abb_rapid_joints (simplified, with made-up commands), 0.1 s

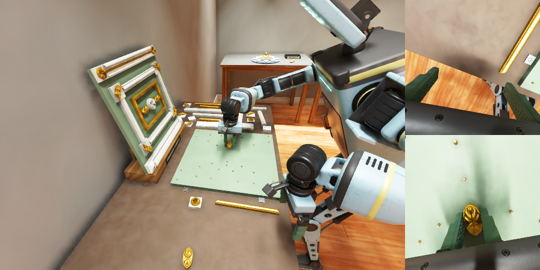R joints 94 0 -76 69 66 -94 -27, 524 44 41, 0 0 -100, 100 4 0, 27. L joints 135 103 -117 132 -98 87 -138, 299 451 97, 0 0 -100, 20 -98 0, 110. Torso joints 421. Base. Camera 441 850 623, 22 -81 -54, -97 -24 -5
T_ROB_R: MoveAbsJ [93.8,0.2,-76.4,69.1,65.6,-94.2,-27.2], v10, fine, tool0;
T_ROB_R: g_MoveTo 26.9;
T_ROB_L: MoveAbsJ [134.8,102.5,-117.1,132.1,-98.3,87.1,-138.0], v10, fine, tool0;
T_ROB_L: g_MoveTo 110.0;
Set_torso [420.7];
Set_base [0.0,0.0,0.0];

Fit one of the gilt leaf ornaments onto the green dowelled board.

T_ROB_R: MoveAbsJ [93.4,0.2,-76.6,68.8,65.2,-93.7,-27.4], v40, fine, tool0;
T_ROB_R: g_MoveTo 16.6;
